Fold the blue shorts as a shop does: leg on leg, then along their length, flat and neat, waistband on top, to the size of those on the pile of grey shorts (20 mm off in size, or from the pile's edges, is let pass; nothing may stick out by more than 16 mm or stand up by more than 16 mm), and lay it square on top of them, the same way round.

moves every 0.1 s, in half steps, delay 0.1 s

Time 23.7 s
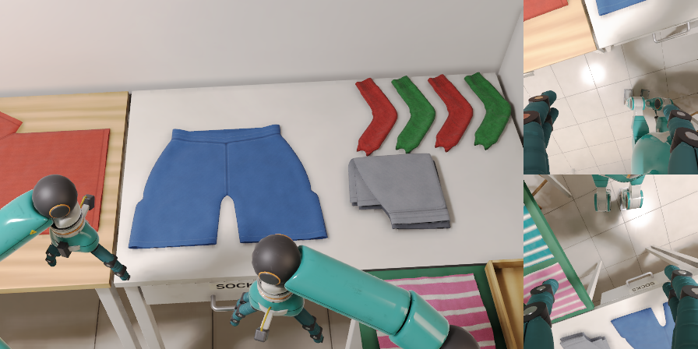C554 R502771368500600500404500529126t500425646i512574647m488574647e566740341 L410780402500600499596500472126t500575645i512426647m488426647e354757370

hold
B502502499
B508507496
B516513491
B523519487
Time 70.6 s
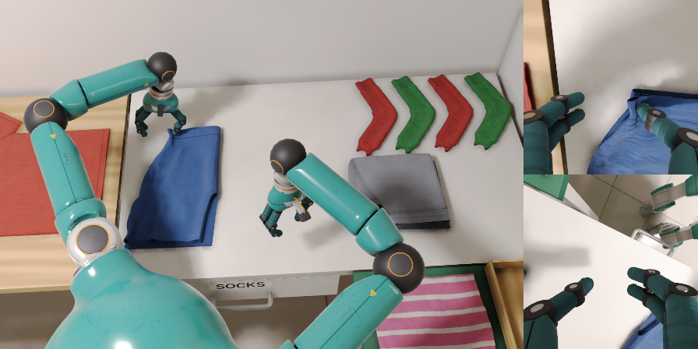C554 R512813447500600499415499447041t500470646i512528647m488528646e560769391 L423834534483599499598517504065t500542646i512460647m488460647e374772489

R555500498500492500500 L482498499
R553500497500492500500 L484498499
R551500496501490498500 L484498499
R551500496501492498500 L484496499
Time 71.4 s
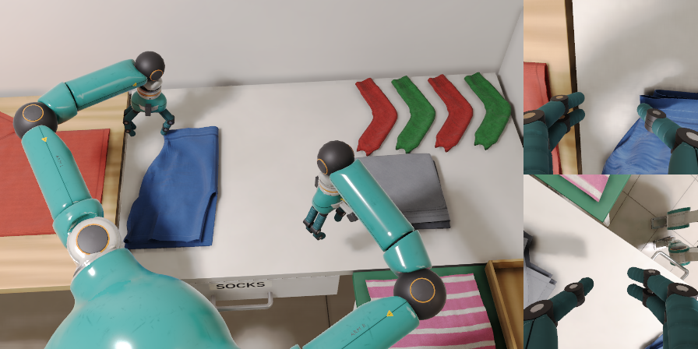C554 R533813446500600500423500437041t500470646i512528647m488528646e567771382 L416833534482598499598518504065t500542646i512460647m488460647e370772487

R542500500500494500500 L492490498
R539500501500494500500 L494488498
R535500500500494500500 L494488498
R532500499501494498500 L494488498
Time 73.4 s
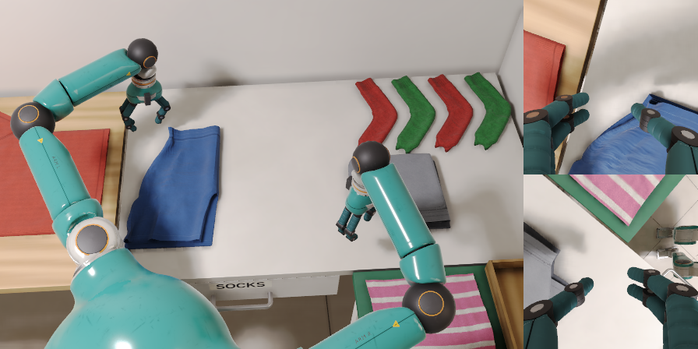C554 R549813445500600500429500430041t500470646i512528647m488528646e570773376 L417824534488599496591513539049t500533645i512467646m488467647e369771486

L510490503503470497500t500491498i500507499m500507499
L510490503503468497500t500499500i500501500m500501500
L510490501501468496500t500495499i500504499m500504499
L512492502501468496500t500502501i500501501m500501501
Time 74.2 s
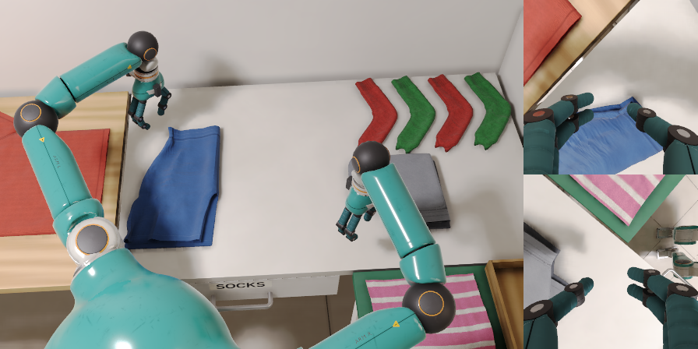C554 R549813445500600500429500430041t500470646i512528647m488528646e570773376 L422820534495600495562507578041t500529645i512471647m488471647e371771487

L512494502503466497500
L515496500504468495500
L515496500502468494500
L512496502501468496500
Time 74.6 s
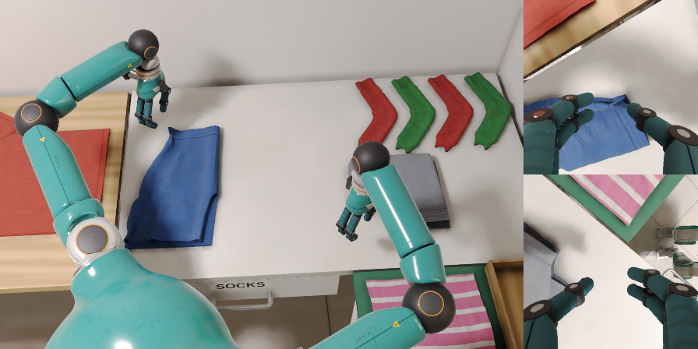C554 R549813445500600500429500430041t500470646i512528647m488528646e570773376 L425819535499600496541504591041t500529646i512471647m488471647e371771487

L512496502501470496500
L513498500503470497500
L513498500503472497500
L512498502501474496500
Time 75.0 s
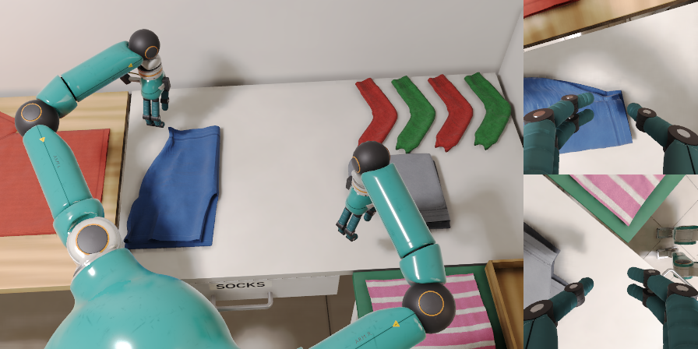C554 R549813445500600500429500430041t500470646i512528647m488528646e570773376 L428819535502600498519501598041t500529646i512471647m488471647e371771487

L512498502501476496500
L510500501501478498500
L508500500501480498500
L508500500501482498500
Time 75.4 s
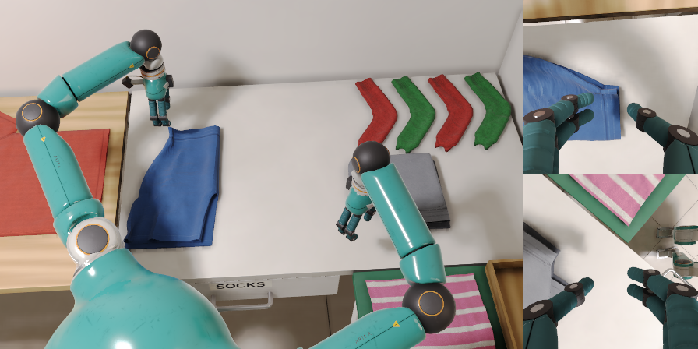C554 R549813445500600500429500430041t500470646i512528647m488528646e570773376 L430818535504600499504501600041t500529646i512471647m488471647e371771488

L506500500501486498500e501494498
hold
hold
L500500500
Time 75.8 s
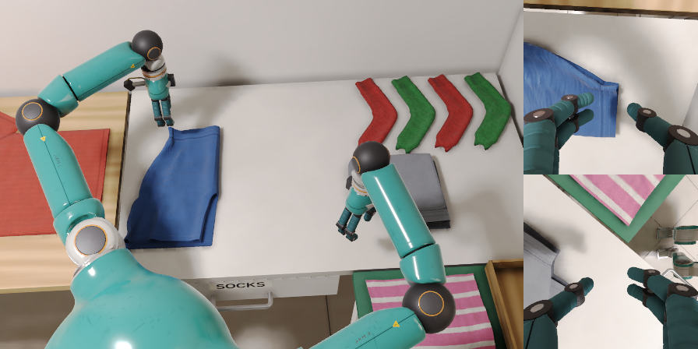C554 R549813445500600500429500430041t500470646i512528647m488528646e570773377 L431818535505600500496500600041t500529646i512471647m488471647e372770488

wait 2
L502500499 B500500501
L504500499 B500500502
L506500500502502501500 B501499503
L508500500 B501499504
L510500501500502500500 B501498506
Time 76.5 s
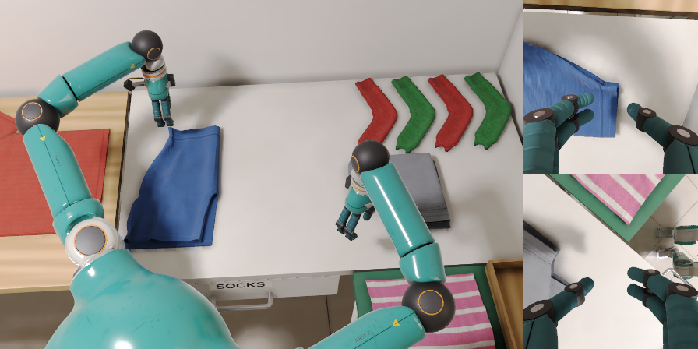C554 R549813446500600500429500429041t500470646i512528647m488528646e570773378 L431819535505600501496500600041t500529646i512471647m488471647e372770487

L510500501 B502498507
L515498500500504500500 B502498508
L518500501 B502498508
L516500501500504500500 B502498509
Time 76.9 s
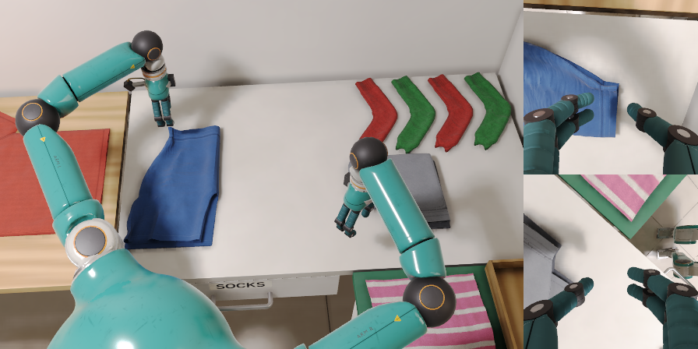C554 R548813448500600500431500428041t500470646i512528647m488528646e571773380 L431818535505600500496500600041t500529646i512471647m488471647e372770487

L518500501500504500500 B502497511
L520500502500504500500 B503497512
L523500501500506500500 B503497513
L525500501500506500500 B503497514
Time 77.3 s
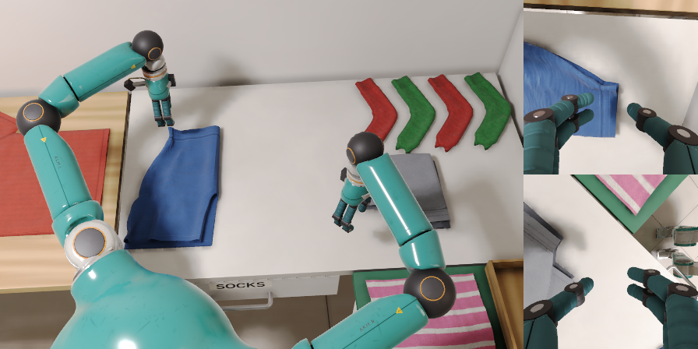C554 R546813452500600500433500426041t500470646i512528647m488528646e572773386 L431818535505600500496500600041t500529646i512471647m488471647e373769487

L525500499500506500500 B503496515
L527500500500506500500 B503496515
L531500501500506500500 B504496516
L531500501500508500500 B504496517
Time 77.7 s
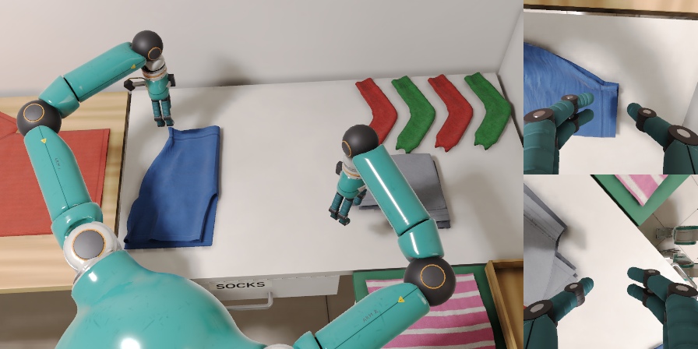C554 R544813457500600499437500423041t500470646i512528647m488528646e573773392 L431818535505600500496500600041t500529646i512471647m488471647e373769486

L531502501500508500500 B504496518
L534500500500508500500 B504495519
L535500500500508500500 B505495520
L537500501500508500500e523492507 B505495520
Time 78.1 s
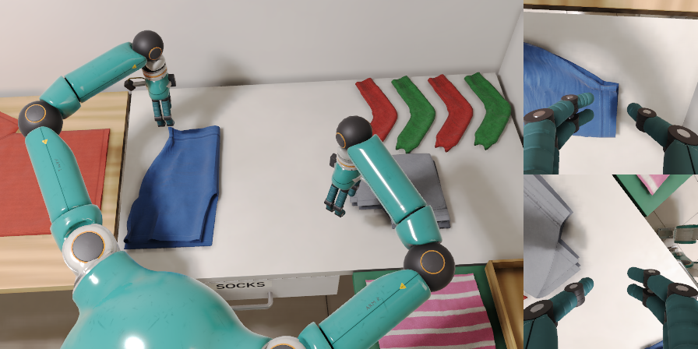C554 R541813463500600499441500419041t500470646i512528647m488528646e573773400 L431818535505600500496500600041t500529646i512471647m488471647e374769485

L537500501501508498500 B505495521
L537498501500508500500 B504495521
L537500501500508500500 B505495522
L539500501500508500500 B505494522
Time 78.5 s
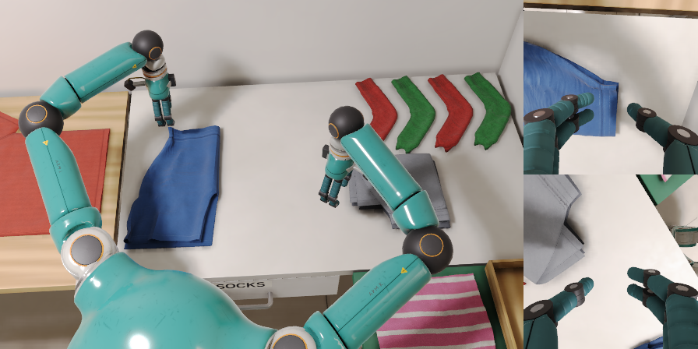C554 R538813469500600499446500416041t500470646i512528647m488528646e573773407 L431818535505600500496500600041t500529646i512471647m488471647e375768484

L541500502500510500500 B505494523
R500500500 L542500500500510500500 B505494523
L542500500500510500500 B506494524
L542502500500510500500 B506494524
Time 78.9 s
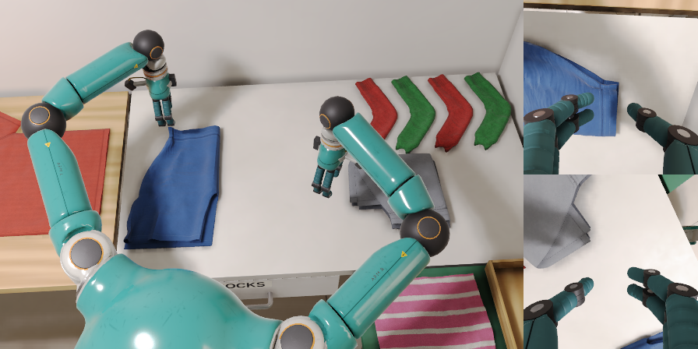C554 R533813477500600500453500412041t500470646i512528647m488528646e573773419 L432818535505600500496500600041t500529646i512471647m488471647e377768482

L544500500500510500500 B505494524
L544500500500510500500 B505494524
L544498500500508500500 B506494525
L544500500500510500500 B506494525
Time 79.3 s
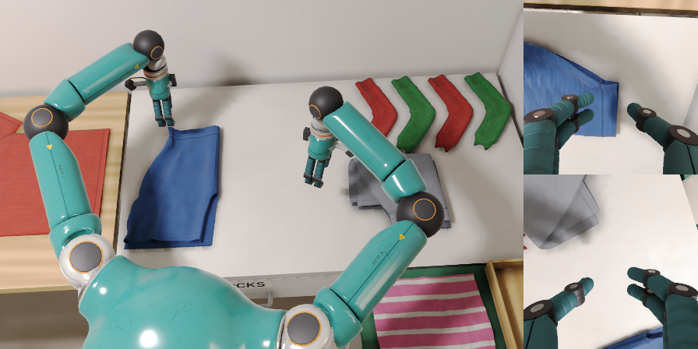C554 R528813484500600500459500409041t500470646i512528647m488528646e572773429 L432818535505600500496500600041t500529646i512471647m488471647e379768481

L544500500500510500500 B506494525
L544500500502510501500 B505494525
L544500500502510499500e531490509 B505494525
L544500500501510498500e531492509 B506494525
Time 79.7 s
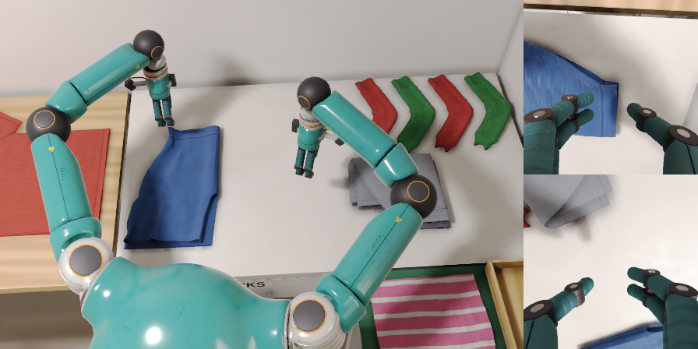C554 R522813491500600499466500406041t500470646i512528647m488528646e570773440 L432819535505600500496500600041t500529646i512471647m488471647e380767479

L544498500500510500500 B506494524
L544502500500510500500 B506494524
L542500500500510500500 B505494524
L542500500500508500500 B505494524
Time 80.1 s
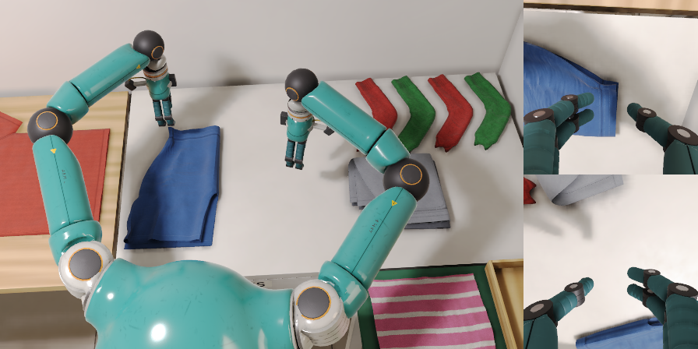C554 R515813497500600500474500404041t500470646i512528647m488528646e567773450 L432819535505600500496500600041t500529646i512471647m488471647e381767477

L544500500500510500500 B505494524
L541500502500510500500 B506495523
L540500499500508500500 B505495523
L539498501500508500500 B505495522
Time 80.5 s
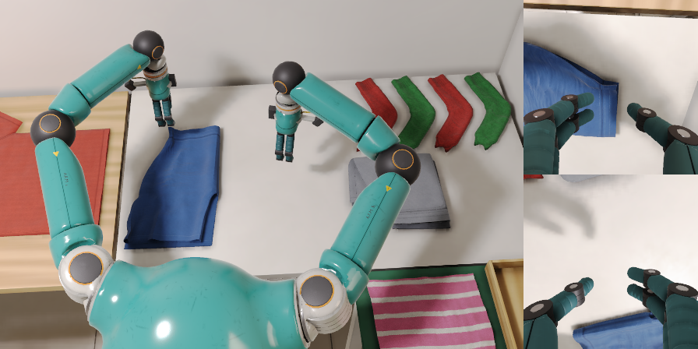C554 R509813503500600500481500402041t500470646i512528647m488528646e564773459 L432819535505600500496500600041t500529646i512471647m488471647e383767476

L538498499500508500500 B505494522
L537500501500508500500 B505494521
L535502502500508500500 B505495520
L535500500500508500500 B504496520
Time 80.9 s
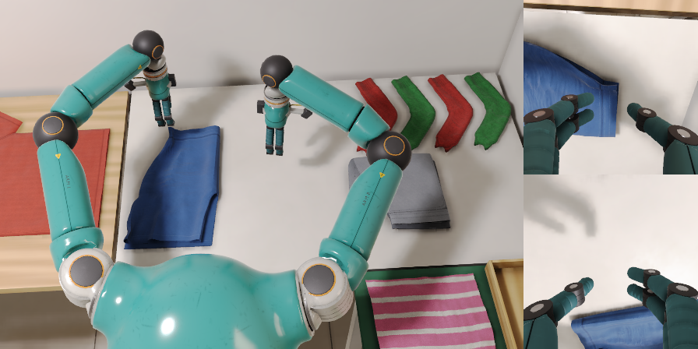C554 R503813507500600500486500401041t500470646i512528647m488528646e561773465 L432818535505600500495500600041t500529646i512471647m488471647e385768475

L534500500500508500500 B504496519
L532500499500508500500 B504495518
L531500501500508500500 B504495517
L531500501500506500500 B504496517
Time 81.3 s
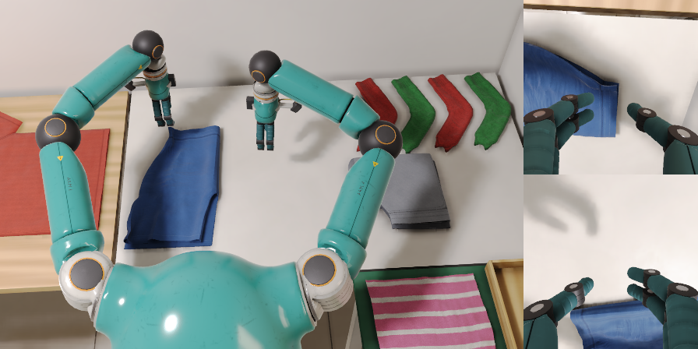C554 R496813511500600500493500400041t500470646i512528647m488528646e557773474 L432818535505600500496500600041t500529646i512471647m488471647e387768474

L529500500500506500500 B504496516
L525500501500506500500 B503496515
L525500501500506500500 B503497514
L523500501500506500500 B503497514
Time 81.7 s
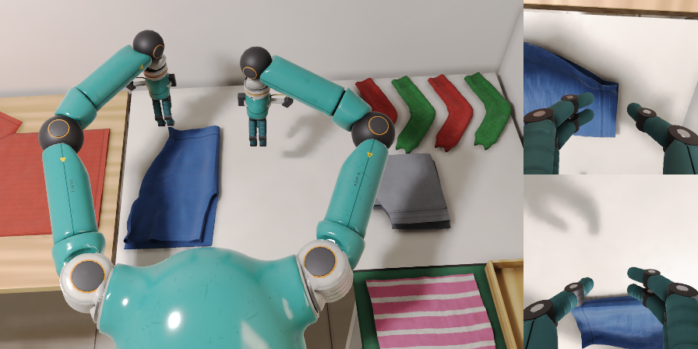C554 R492813514500600500497500400041t500470646i512528647m488528646e555773478 L432819535505600500496500600041t500529646i512471647m488471647e388768473

L521500500 B503497513
L521500500500504500500 B502497511
L519500499500504500500 B502497510
L516500501500504500500 B502498509
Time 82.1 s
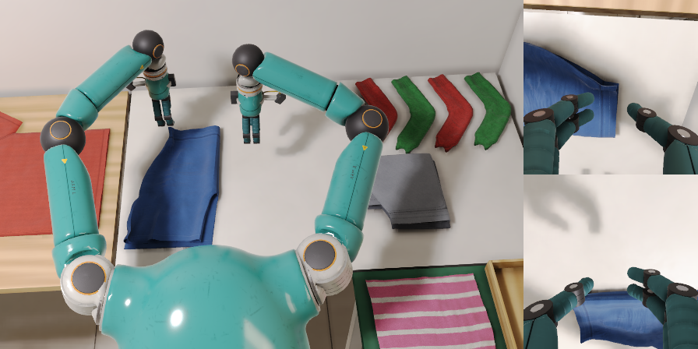C554 R488813516500600500501500400041t500470646i512528647m488528646e552773483 L431818535505600500496500600041t500529646i512471647m488471647e389768472

L514500502500504500500 B502498508
L510500501 B502498507
L511500499500502500500 B501498506
L509500498 B501499505
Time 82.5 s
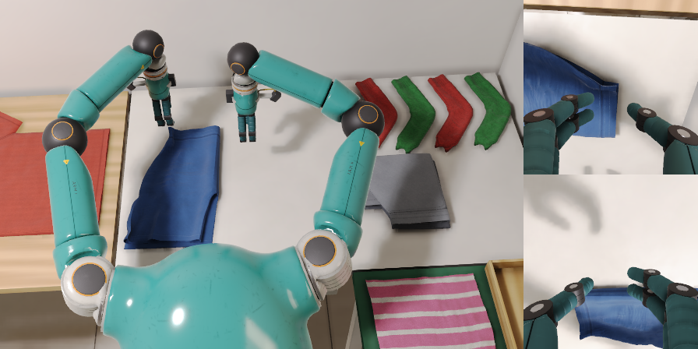C554 R485813517500600500504500400041t500470646i512528647m488528646e550773486 L431818535505600500495500600041t500529646i512471647m488471647e390768472

L506500500500502500500 B501499504
L504500501
B500500501
hold
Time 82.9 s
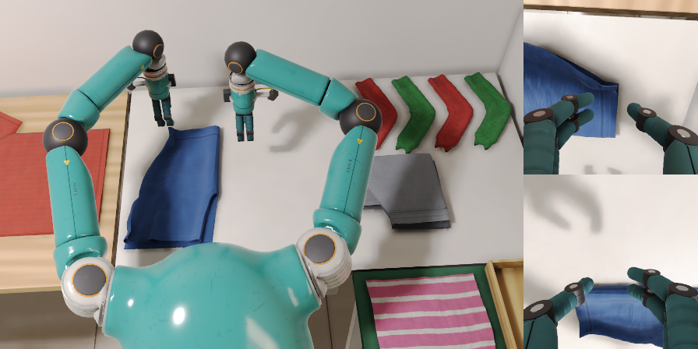C554 R484813518500600500505500400041t500470646i512528647m488528646e549773487 L431819535505600500496500600041t500529646i512471647m488471647e390768472

hold
L500500500
hold
hold
hold
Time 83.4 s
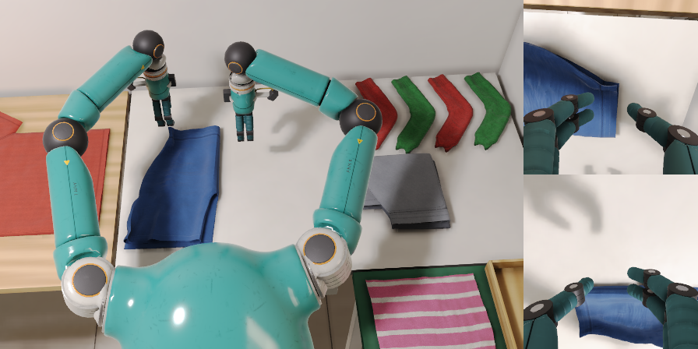C554 R484813518500600500505500400041t500470646i512528647m488528646e549773487 L431818535505600500496500600041t500529646i512471647m488471647e390768472

R494502507 L502504501
R486504512 L504506501498500499500
R483506516498500501500 L506510502
R480508517 L508510502498500499500
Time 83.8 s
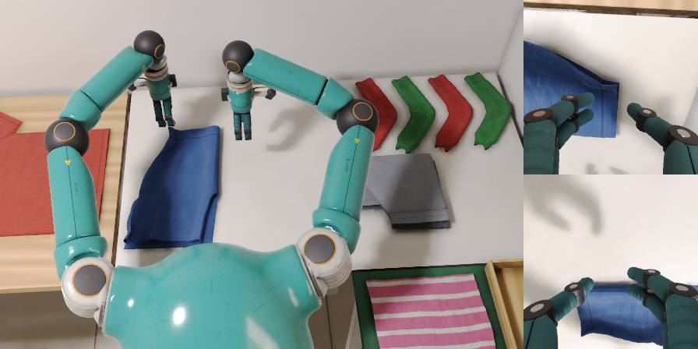C554 R481814520500600499505499400041t500470646i512528647m488528646e546773488 L432820535505600499496501600041t500529646i512471647m488471647e391769472

R480510519498500501500 L508512502496500501500
R477512520498500501500 L508514502
R477514522497500503500 L508516502496500499500
R475514522 L508514500496500499500
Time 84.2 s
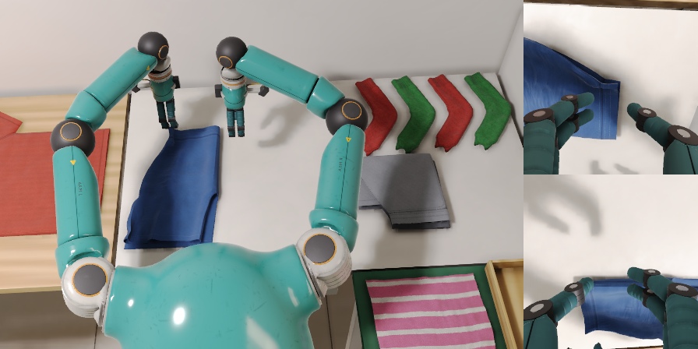C554 R477816523499600497505497400041t500470646i512528647m488528646e542774490 L434822535505600497496503600041t500529646i512471647m488471647e393770473

R475516522499500502500 L508514500
R475518520498500501500 L508516502498500501500
R475520520497502503500 L506518502496500501500
R477520522 L506518502496500501500
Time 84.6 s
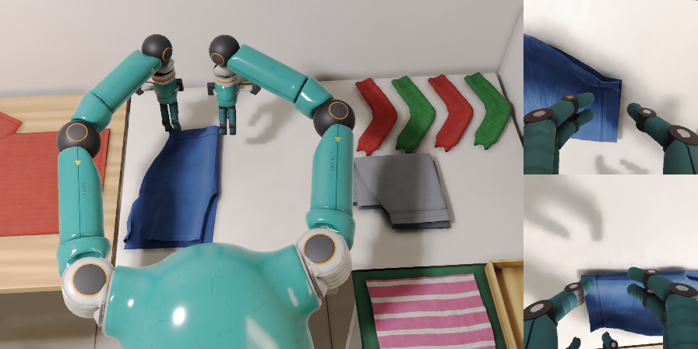C554 R471820529497600495504495400041t500470646i512528647m488528646e533777491 L436826536505600493496507600041t500529646i512471647m488471647e397773474

R477520520498500501500 L506518502496500499500
R476522518497500503500 L506518502496500499500
R476522518498500501500 L508518500498500501500
R478522518498500499500 L508518500
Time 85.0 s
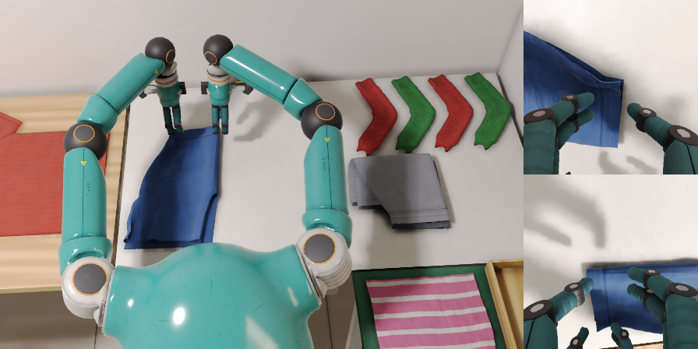C554 R466825533496600492504493400041t500470646i512528647m488528646e526780492 L437830536505599491496510599041t500529646i512471647m488471647e399776475

R480524519498500499500 L504518501499500502500
R480526517498500499500 L502518501498500501500
R484528512496500499500 L502516501
R485526508 L500516500
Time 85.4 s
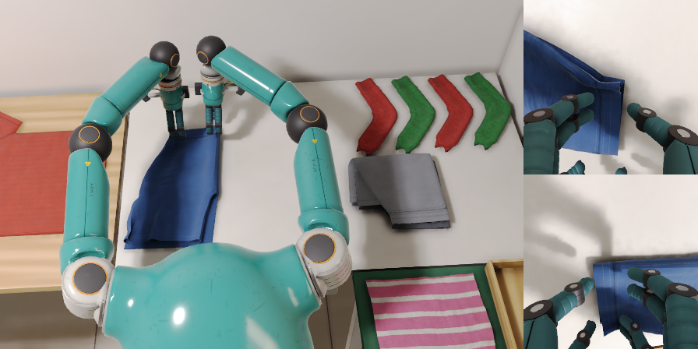C554 R462831536496599490504490401041t500470646i512528647m488528646e518783492 L438834536504599489495511599041t500529646i512471647m488471647e401778476

R489526503 L498514499
R491524502501500498500 L496514499
R494524500 L494512500
R494520500 L494510500
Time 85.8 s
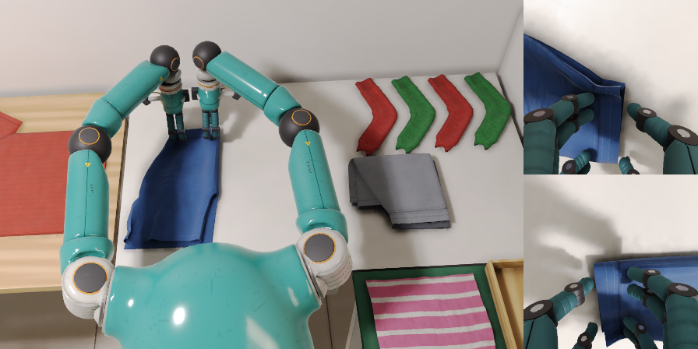C554 R460835537497599490504490401041t500470646i512528647m488528646e516785492 L437837536504599490495511599041t500529646i512471647m488471647e400779476

R498512499 L498506499
hold
R500500500 L500500500
hold
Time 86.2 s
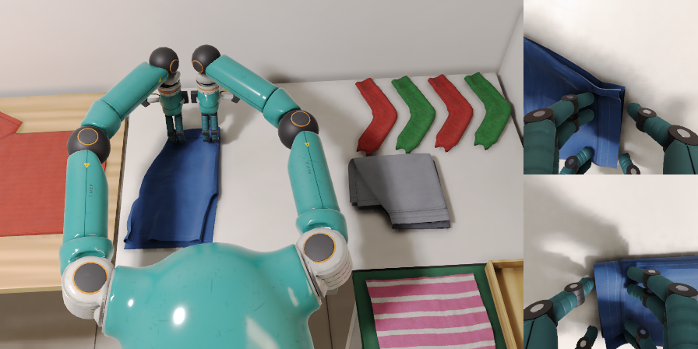C554 R459838537497599490504490401041t500470646i512528647m488528646e515786492 L437838536504599490495511599041t500529646i512471647m488471647e399780476

hold
R500502500 L500502500
R500504500 L500506500
R501506498 L501508498
R501508498 L501506498
R500508500 L500506500
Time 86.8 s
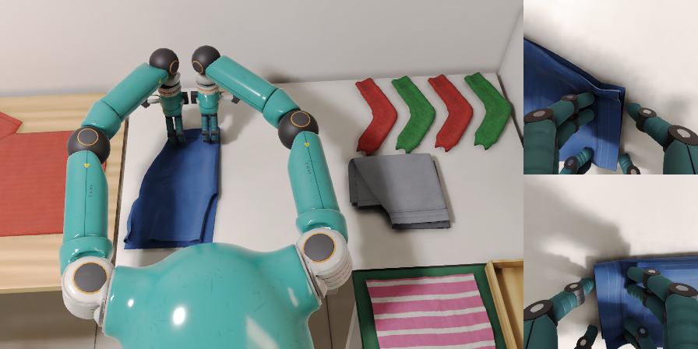C554 R460839537497599490504490401041t500470646i512528647m488528646e515787492 L437839536504599490495511599041t500529646i512471647m488471647e399780476

R500506500 L500506500
R500506500 L500508500
R500508500 L500508500
R500508500 Lt500501500
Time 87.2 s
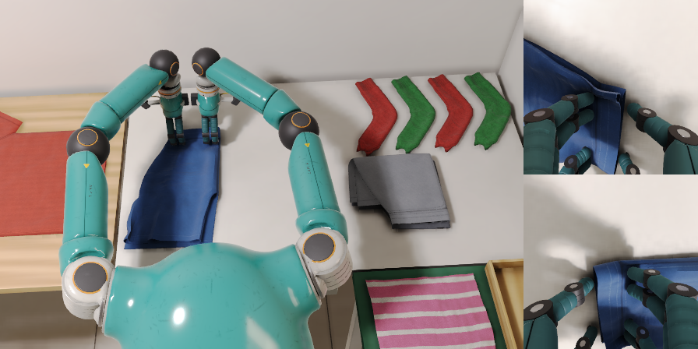C554 R459840537497599490504490401041t500470646i512528647m488528646e515788492 L437840536504599490495510599040t500529645i512472647m488471647e399781476

L501508498
Li500500499m500500499
Ri500500499
hold
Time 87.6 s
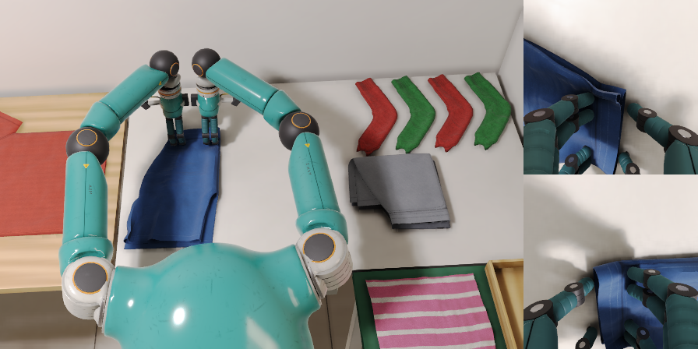C554 R459840536497599490504490401041t500470646i512528647m488528646e516788492 L437840536504599490495510599040t500529645i512472646m488472646e399781476

Lt500501501
R500506500
R500506500500500500500t500501500 L500508500499500502500i500499501
R500508500502500501500i500500501 L500508500501502502500
R500508500504500499500 L501508498504502501500
R500508500504498499500 L501508498504500501500m500500501
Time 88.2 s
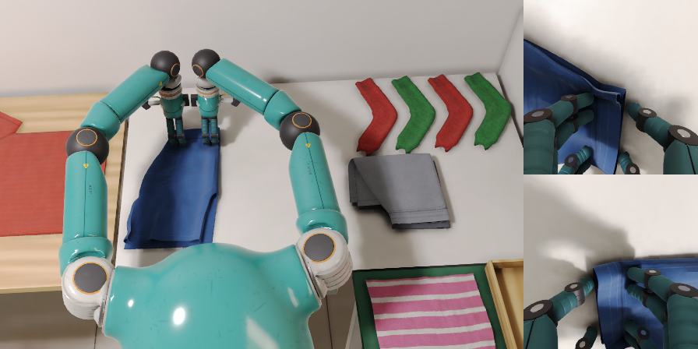C554 R459840536497600492504492400041t500471645i512529646m488528646e517788492 L437840536503600492496508600041t500529645i512471646m488471646e397780476

R500508500504498499500 L500508500504500501500
R502508501504500499500 L500508500504500501500t500502500
R502508501t500499500m500501501 Lt500501500
Lt500500499
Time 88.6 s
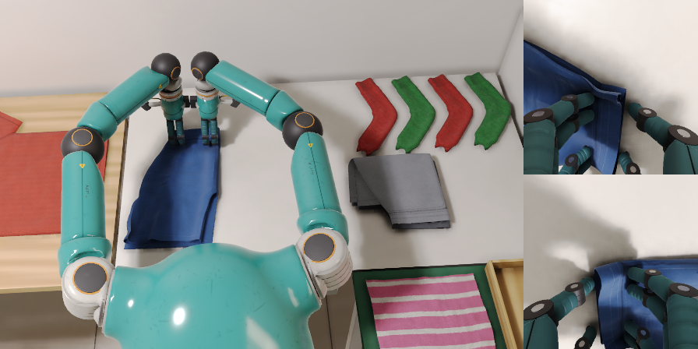C554 R459840536498600495504495400040t500471645i512529646m488528646e518788493 L437840535502600495496505600041t500531646i512472646m488472646e396779475

Lt500499500
Ri500500501 Lt500499500
hold
Lm500499501
Rm500502500 Li500498501
hold
R502510501m500501500 Lt500499500i500499501m500500501
R501510498t500504500i500497500m500497500 L501510498499500502500t500495499i500503500m500503499
R501510498499500498500t500503500 L501508496t500497500m500503500
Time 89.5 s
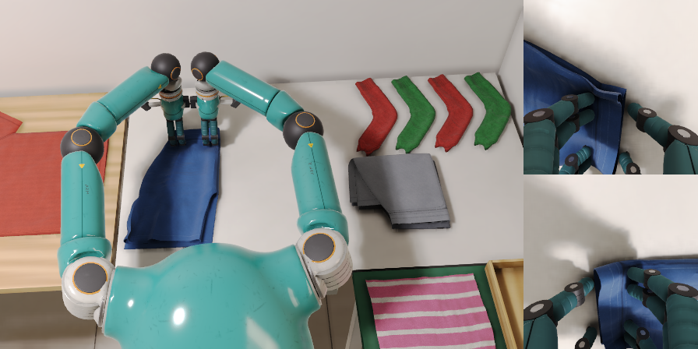C554 R459840536498600495504495400039t500471645i512528646m488527646e518788493 L437840535502600494496506600038t500528645i512473646m488473647e396779475

R501508498t500505499i500497500m500497500 L501508498498500501500t500495499i500503499m500504499
R501508498498498499500t500512496i500491498m500491498 L499508498t500498500i500502500m500502500
R503508497t500519493i500485496m500486496 Lt500496499i500502500m500502500
R501506496498500499500t500519493i500483496m500484495 L501506498500500500500t500490497i500507499m500507499
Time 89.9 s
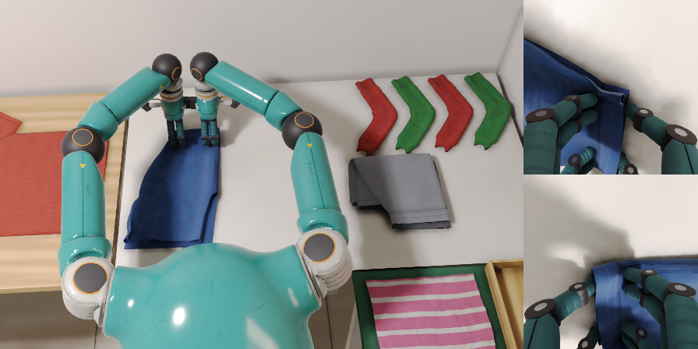C554 R459841535499600493505493400020t500483642i512521644m488520645e518788492 L437840534501600493496507600031t500524645i512476646m488476646e396779475

R501506498 L499508496498500499500t500483494i500513497m500512497
R501506498t500507499m500492499 L499508496t500480492i500516495m500516495
R501506496498500499500t500502501i500495500m500496500 L499506498t500484494i500514496m500514496
R503506497t500500502i500498501m500498501 L499506498498500501500t500491497i500509498
